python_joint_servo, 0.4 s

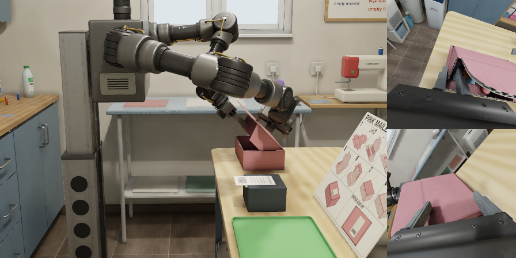R joints 79 36 -101 86 -21 28 -83, 583 -74 992, 2 87 -50, 80 -31 -51, 100. L joints 101 -5 -134 124 -79 -50 49, 509 105 964, 71 0 -70, 1 -100 2, 20. Torso joints 805. Base. Camera 229 -1747 1385, 4 97 -23, 100 -4 -1
right.servo_j([1.378, 0.629, -1.771, 1.503, -0.371, 0.495, -1.446])
right.gripper.move(0.100)
left.servo_j([1.758, -0.090, -2.332, 2.166, -1.372, -0.875, 0.860])
left.gripper.move(0.020)
torso.move(0.805)
base.move(0.000, 0.000, 0.000)

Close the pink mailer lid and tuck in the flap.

right.servo_j([1.392, 0.626, -1.799, 1.505, -0.347, 0.493, -1.436])
left.servo_j([1.896, -0.210, -2.414, 2.324, -1.320, -0.864, 1.005])
left.gripper.move(0.000)
